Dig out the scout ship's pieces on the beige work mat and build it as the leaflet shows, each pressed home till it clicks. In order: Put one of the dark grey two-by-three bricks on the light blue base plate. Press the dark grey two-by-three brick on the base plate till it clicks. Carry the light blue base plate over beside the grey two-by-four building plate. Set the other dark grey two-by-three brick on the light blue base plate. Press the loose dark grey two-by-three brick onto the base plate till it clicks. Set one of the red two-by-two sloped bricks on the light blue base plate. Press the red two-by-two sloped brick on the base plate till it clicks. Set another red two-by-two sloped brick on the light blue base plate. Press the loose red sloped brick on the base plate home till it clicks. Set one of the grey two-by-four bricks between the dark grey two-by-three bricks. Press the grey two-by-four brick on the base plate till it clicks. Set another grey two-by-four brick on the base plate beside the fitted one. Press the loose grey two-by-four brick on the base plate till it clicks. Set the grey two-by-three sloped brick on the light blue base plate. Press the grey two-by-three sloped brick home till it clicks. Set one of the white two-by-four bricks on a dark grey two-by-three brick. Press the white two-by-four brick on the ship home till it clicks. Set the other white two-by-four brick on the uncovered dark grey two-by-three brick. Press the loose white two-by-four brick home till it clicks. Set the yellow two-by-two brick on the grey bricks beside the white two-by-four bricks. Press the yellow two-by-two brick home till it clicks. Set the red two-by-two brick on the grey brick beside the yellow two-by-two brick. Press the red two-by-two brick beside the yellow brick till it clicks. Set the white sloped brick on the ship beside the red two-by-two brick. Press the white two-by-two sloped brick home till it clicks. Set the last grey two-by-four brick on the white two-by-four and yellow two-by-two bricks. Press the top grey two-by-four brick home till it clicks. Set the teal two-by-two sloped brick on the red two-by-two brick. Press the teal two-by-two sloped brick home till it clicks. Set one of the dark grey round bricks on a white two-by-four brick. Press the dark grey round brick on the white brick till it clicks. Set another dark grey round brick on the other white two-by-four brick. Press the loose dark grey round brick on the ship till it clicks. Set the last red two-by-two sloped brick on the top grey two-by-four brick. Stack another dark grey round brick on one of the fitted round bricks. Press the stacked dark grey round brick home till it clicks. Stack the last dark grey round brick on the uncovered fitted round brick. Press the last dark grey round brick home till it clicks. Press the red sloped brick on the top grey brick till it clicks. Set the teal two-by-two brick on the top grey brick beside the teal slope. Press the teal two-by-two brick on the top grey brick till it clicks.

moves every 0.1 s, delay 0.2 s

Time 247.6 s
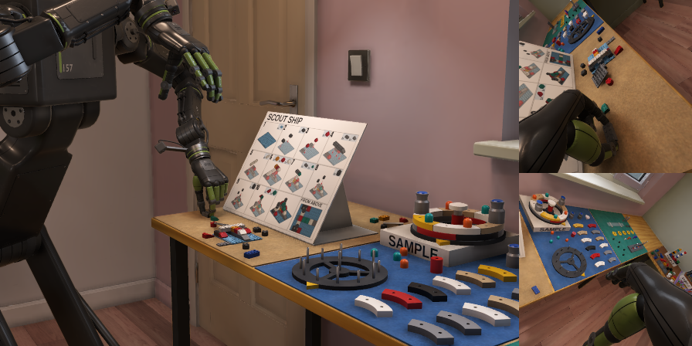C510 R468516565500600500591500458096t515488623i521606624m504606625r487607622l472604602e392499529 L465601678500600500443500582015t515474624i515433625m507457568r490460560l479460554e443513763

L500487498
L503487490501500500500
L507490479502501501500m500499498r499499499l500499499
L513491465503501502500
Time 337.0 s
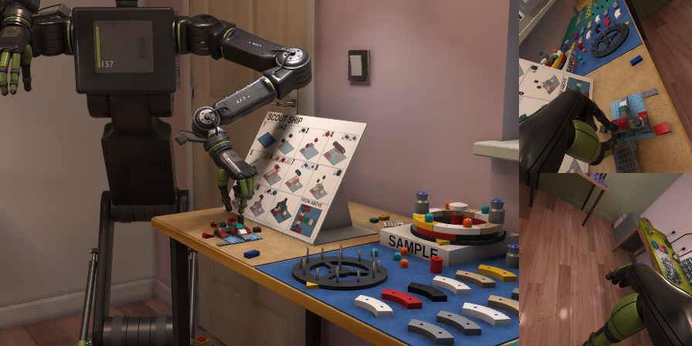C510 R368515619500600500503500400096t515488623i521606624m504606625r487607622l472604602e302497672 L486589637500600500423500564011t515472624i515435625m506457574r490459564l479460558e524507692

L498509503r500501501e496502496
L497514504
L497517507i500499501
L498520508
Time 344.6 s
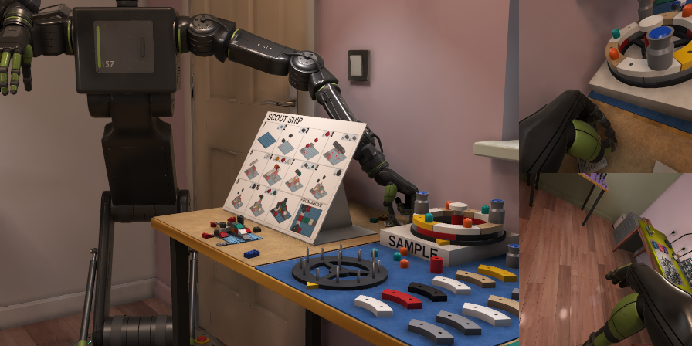C510 R368515619500600500503500400096t515488623i521606624m504606625r487607622l472604602e302497672 L587600642497597476401501513005t515468624i515440626m506457574r490460566l478460559e532509711

L498500500t501491497i502511496m500500497r500500497l501500498
Lt501487495i502515494
Li502513495m500500497r500500497l501499497
Lt501486496i502514495m500500497r500500497
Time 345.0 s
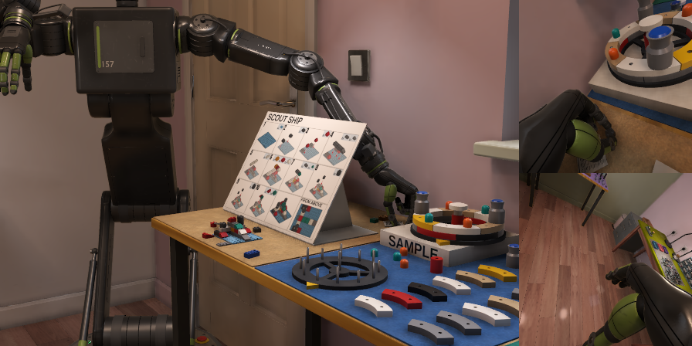C510 R368515619500600500503500400096t515488623i521606624m504606625r487607622l472604602e302497672 L587600642497597476401500513004t515468624i516442625m506456572r490460564l479460558e532509711

L498499501m500500497l501500498
Lm500500497r500500497l500500498
Lt502489497i502512496m500500497l500500498
Lt502487496i502513495m500500497r500499497l500500498
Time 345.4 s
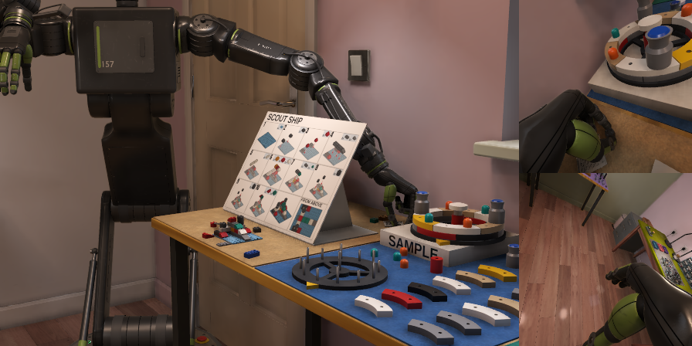C510 R368515619500600500503500400096t515488623i521606624m504606625r487607622l472604602e302497672 L587600642497597476401500513003t515467624i516442625m506456568r490460560l479460555e532509711

L499495501i502514495m500500497r500499497l500499498
L499489501m500500497l500499498
L500486500500499502500t501490497i501510497m500500497r500499498l500499498
L502489500501497505500t501494498i501506498m500499498r500499499
L504490500502493508500r500498500
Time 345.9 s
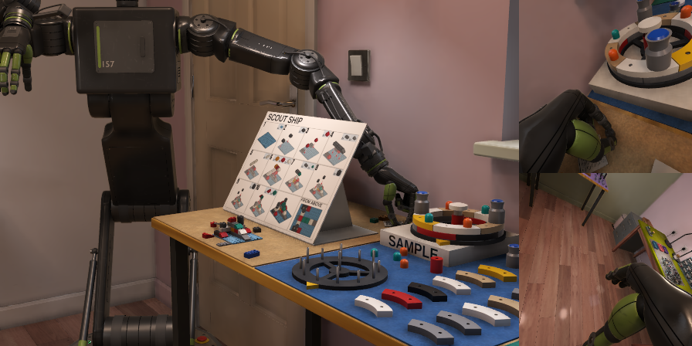C510 R368515619500600500503500400096t515488623i521606624m504606625r487607622l472604602e302497672 L587598642497597476401500513003t515467624i516442625m506456565r490459557l478459552e534506712

L505487497503489511500m500500501l501500501
L505480494503487512500r500499501
L503472490502486511500
L501463487501485509500
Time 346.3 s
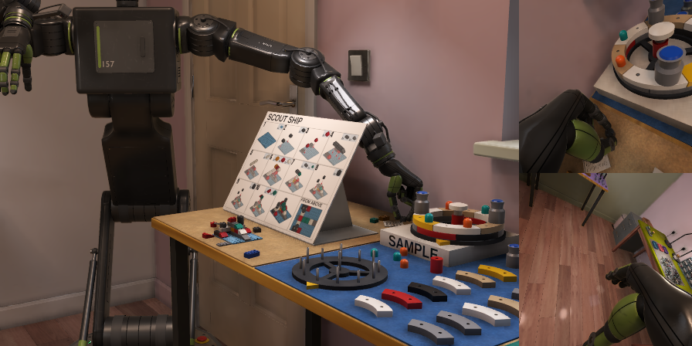C510 R368515619500600500503500400096t515488623i521606624m504606625r487607622l472604602e302497672 L589593641487597478401486500005t515468624i516441625m506455564r490457557l478459552e532507707

L497455483501485506500
L493450480502486503500
L490448478503488499500t501492498i501508498
L486450477503491497500t501491498i501509498r500500499l500500499
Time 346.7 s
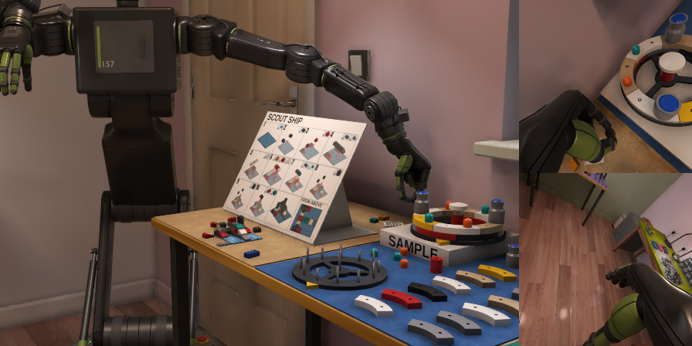C510 R368515619500600500503500400096t515488623i521606624m504606625r487607622l472604602e302497672 L589577634480595476406475479004t515468624i516441625m506456564r490457558l479459552e529501698

L483451477503493495500t501489497i502511496m500499499e491478479
L479453477504494494500t501488497i502513496r499500498
L475454477505496492500t501490497i502511496
L469458477505498491500t501488497i502512496m500500499
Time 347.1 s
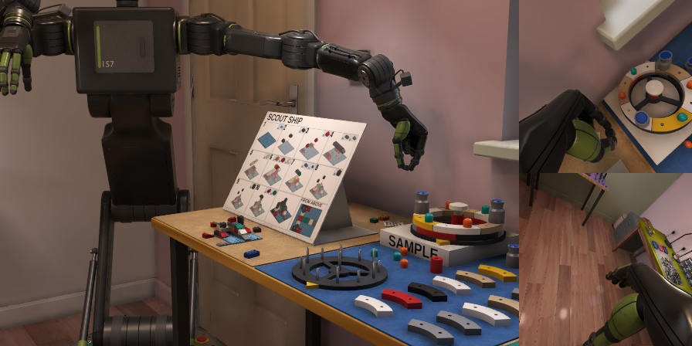C510 R368515619500600500503500400096t515488623i521606624m504606625r487607622l472604602e302497672 L584556623488597478408481465004t515467624i516441626m506455564r490457557l479459552e526492690

L465461477505500491500t501487496i502513495
L460466478505502491500t501486496i502514495
L455471480505504490500
L450479483504507490500e491491490
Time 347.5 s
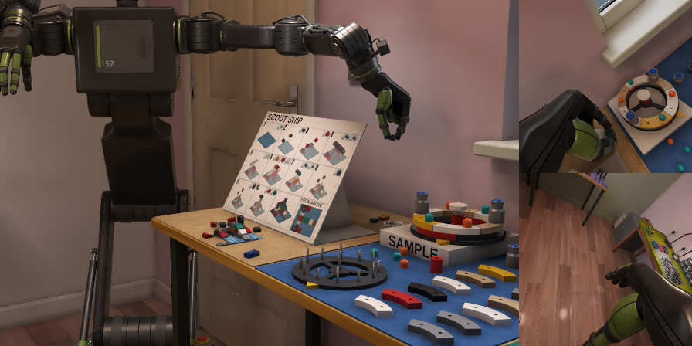C510 R368515619500600500503500400096t515488623i521606624m504606625r487607622l472604602e302497672 L571538612501599486408495462004t515467624i516442625m506455563r489457556l478459551e520485683

Re499499500 L447488487503510491500e494493494
L445497491502512492500
L445506496502514494500
L447512500501516496500
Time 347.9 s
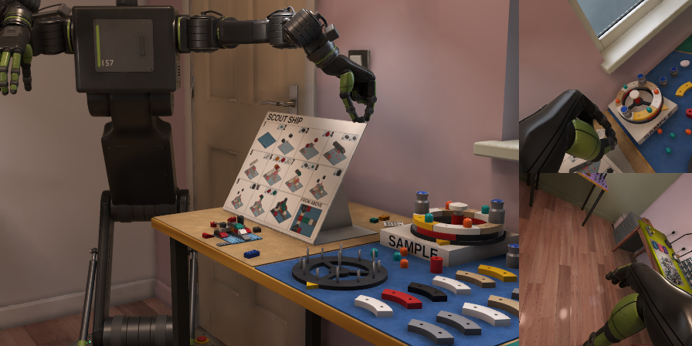C510 R368515619500600500503500400096t515488623i521606624m504606625r487607622l472604602e301496672 L550531605514599490404511473004t515467624i516442626m506455563r489457556l478459551e518483680

L449519504500517497500
L451524508499518498500e504507504
L455527510499519500500t501487496i502512496
L459529512499519502500t502489496i502511496
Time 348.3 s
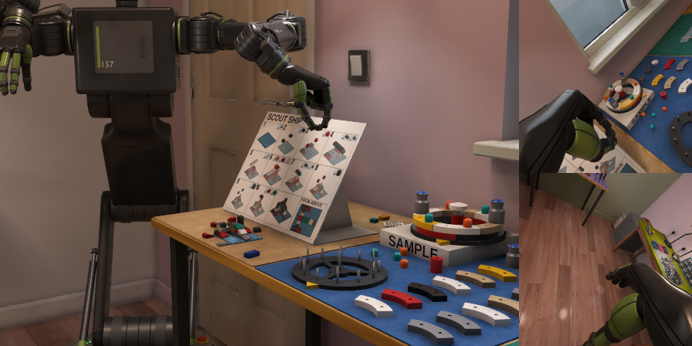C510 R368515619500600500503500400096t515488623i521606624m504606625r487607622l472604602e301496672 L527538604518597487402518497004t515467624i516442626m506455563r489457556l478459551e520486682

L462530513499518502500t501487496i502512496
L465530514499518503500t501492498i501508498r500499499l500500499
L467531515500519503500t501494498i501506498r500499500l500499500
L470531516500518504500m500500501r500500501l500500501e505507507
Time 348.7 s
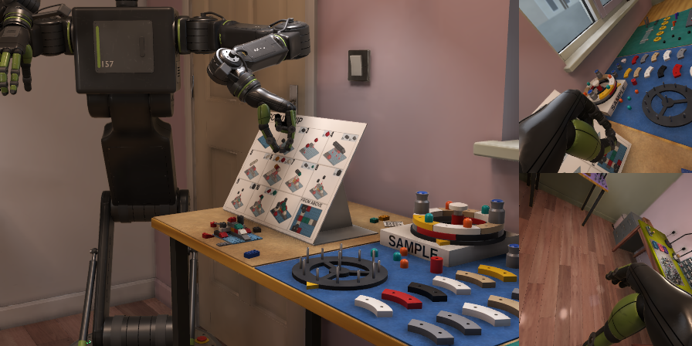C510 R368515619500600500503500400096t515488623i521606624m504606625r487607622l472604602e302496672 L509551609512597481404517524004t515467624i516441626m506455563r489457556l478459551e523491686

L473530516500518504500
L474529516500518504500t500493498i501507498m500501502l501501501
L476529517500518505500t500494499
L478529517501518505500r500500501
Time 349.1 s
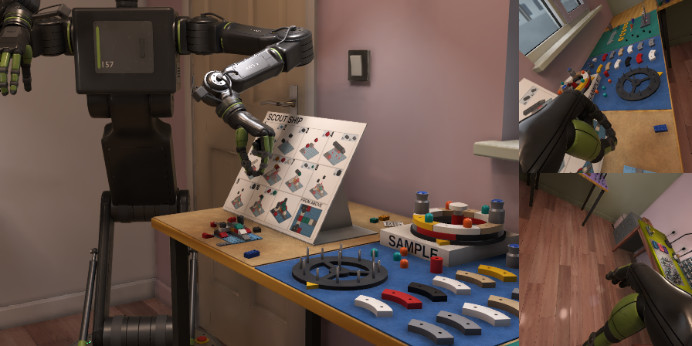C510 R368515619500600500503500400096t515488623i521606624m504606625r487607622l472604602e302496672 L496565615501598479414512550005t516467624i516441626m507455564r490457557l478458552e525495689

L479528517501518505500t501493499
L481527517501518505500t501493498i501506498
L482527518501518505500i501507498e503507508
L485524516501516504500e502504505
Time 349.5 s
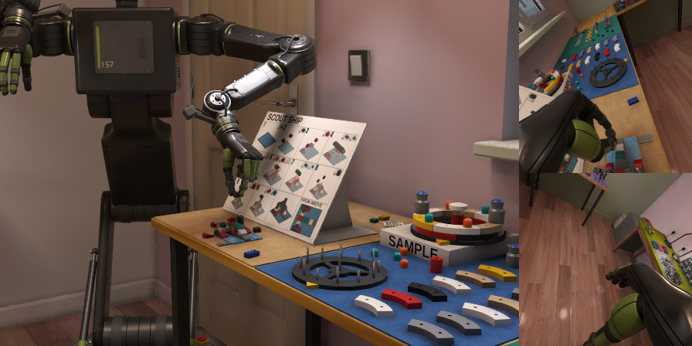C510 R368515619500600500503500400096t515488623i521606624m504606625r487607622l472604602e302496672 L486578622489598482430505571004t515468624i516441626m507456565r490457558l478459552e527499694

L489517511501512503500i501507498e501505504
L494510507501508502500e501503503
L498503504
L499500502
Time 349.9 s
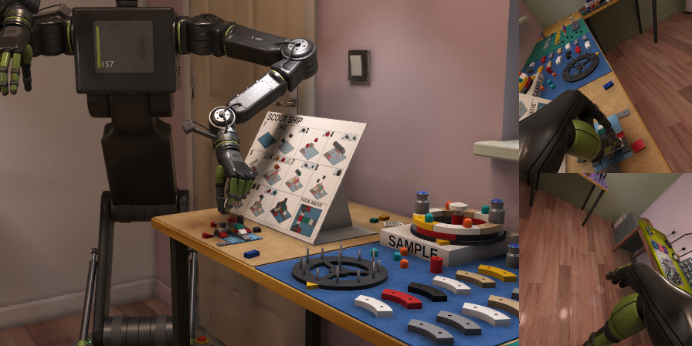C510 R368515619500600500503500400096t515488623i521606624m504606625r487607622l472604602e302496672 L479588628480597487447500585004t516467624i516441626m507456565r490457558l478459552e528501696

L499499501
hold
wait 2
L500499500
hold
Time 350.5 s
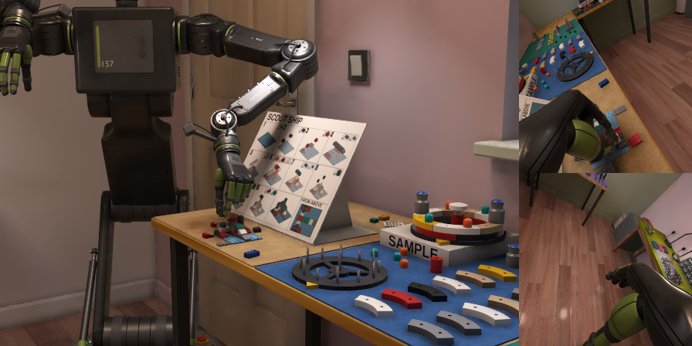C510 R368515619500600500503500400096t515488623i521606624m504606625r487607622l472604602e302496672 L479588628479597487448500586004t516467624i516441626m507456565r490457558l478459552e528501696

hold
hold
L500501502500502499500
L500502502500503499500
L500504502
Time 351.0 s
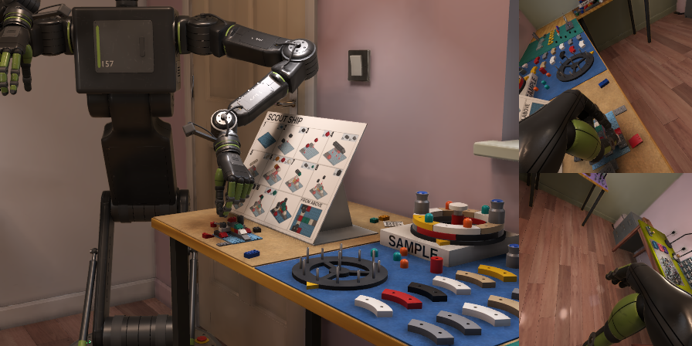C510 R368515619500600500503500400096t515488623i521606624m504606625r487607622l472604602e302496672 L479588628479597487448500586004t516467624i516441626m507456565r490457558l478459552e528501696

L500505501
L500505501
L500503501
L499502501
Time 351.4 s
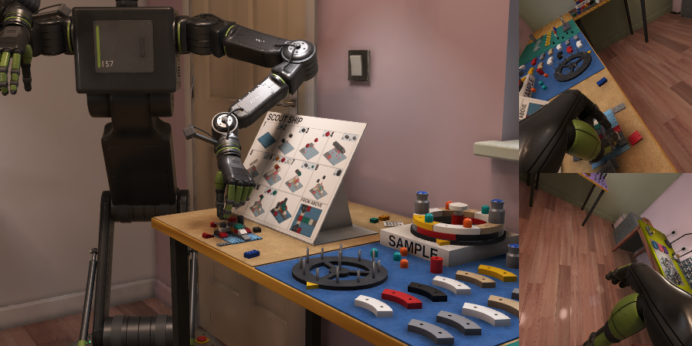C510 R368515619500600500503500400096t515488623i521606624m504606625r487607622l472604602e302496672 L479591628480597488450500587004t516467624i516441626m507456565r490457558l478459552e528502696

L499502501
hold
hold
hold
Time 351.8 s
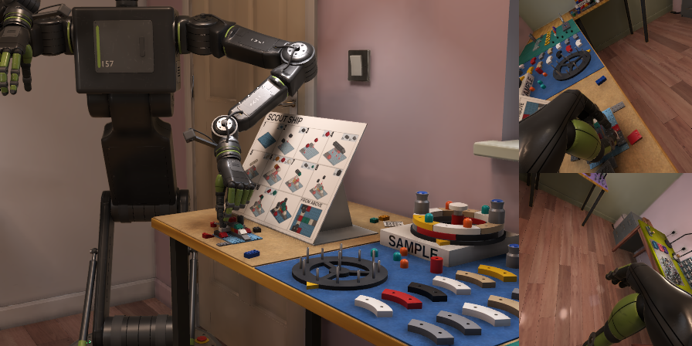C510 R368515619500600500503500400096t515488623i521606624m504606625r487607622l472604602e302496672 L479592628480597488450500587004t516467624i516441626m507456565r490457558l478459552e527503696

Lt500497499i500504499
Lt500501500i500501500
Lt500502500i500498500
L500498501t500503500i500496500
L500496501
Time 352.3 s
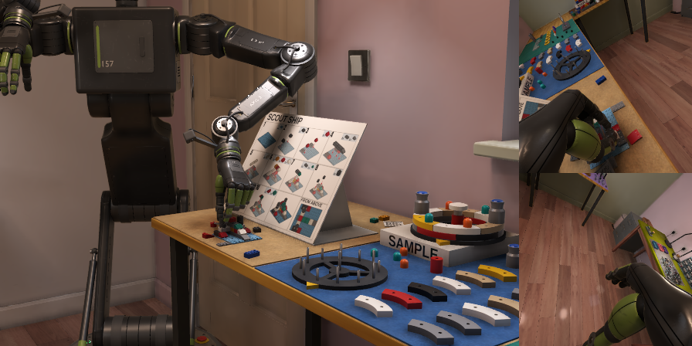C510 R368515619500600500503500400096t515488623i521606624m504606625r487607622l472604602e302496672 L479592628480597488450500587006t515469624i516440626m507456565r490457558l478459552e527503696

L499494501500500498500i499496500m500500501r500500501l500500501
L498492501504500493500t500499500m500500502r500502503l500501504
L497491501508500488500t500499500i500499499r500502504l500501503
L492492505508500487500t500500501m500503505r500500502l500500503
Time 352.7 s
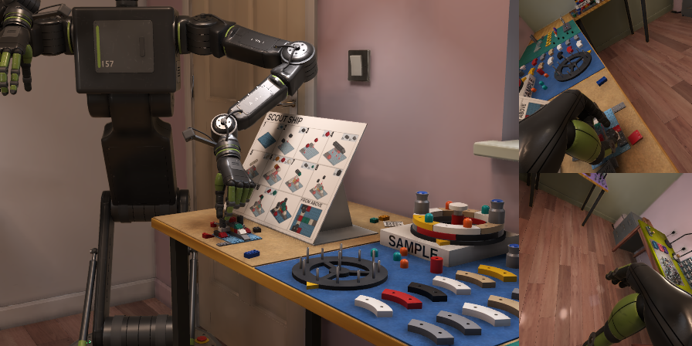C510 R368515619500600500503500400096t515488623i521606624m504606625r487607622l472604602e302496672 L479591629484598490450501587010t515471624i515435626m507456566r490458559l478459553e527502695

L489495511506500489500m500502505r500500502l500500503
L492498509504500493500t500501500r500500502l500500502
L497498504m500500502r500500502
Lm500499502r500500502l501500501e498497496
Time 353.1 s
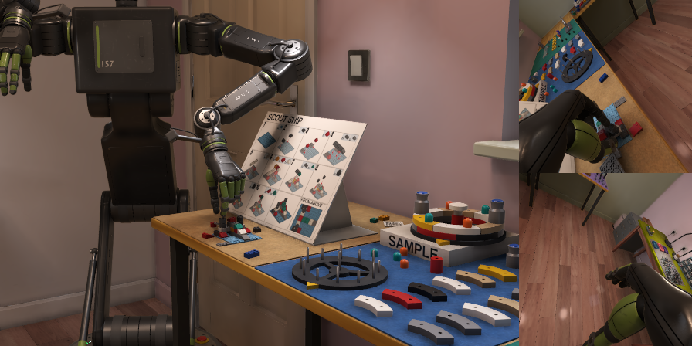C510 R368515619500600500503500400096t515488623i521606624m504606625r487607622l472604602e302496672 L476589632499600500451500587009t515471625i516435625m507458571r490459563l478460557e522502688

L500499501r500500502
hold
Lm500499501l500501501
Lm499499501r500501501
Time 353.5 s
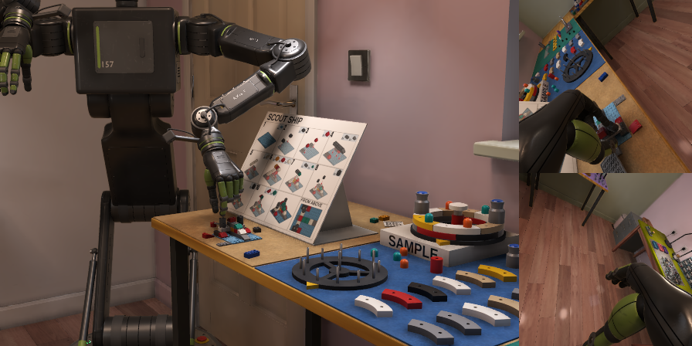C510 R368515619500600500503500400096t515488623i521606624m504606625r487607622l472604602e302496672 L476589632500600500450500587010t515471624i516435625m507457573r490459565l478460559e522501687

L500500501
L500502501
L499506502m500500501
L498512505
L499514506
L500517508i499499501
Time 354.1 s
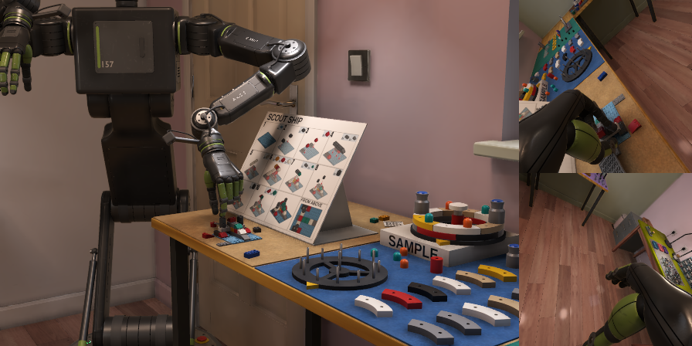C510 R368515619500600500503500400096t515488623i521606624m504606625r487607622l472604602e302496672 L476590632500600500451500587010t515471624i516436625m506457574r490460566l478461559e521502687

L502518508i499499502
L504518507
L504513506
L501504505i499495503
